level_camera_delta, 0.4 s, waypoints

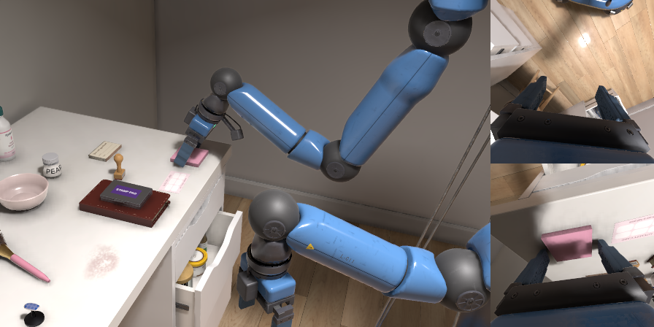R -104 681 1180, -40 91 12, -29 0 -96, 94. L 70 683 625, 0 100 0, 48 0 -88, 94. Camera 700, 3 51 86, 100 -6 0

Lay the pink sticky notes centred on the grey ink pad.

R500501500500500500476 L500500500
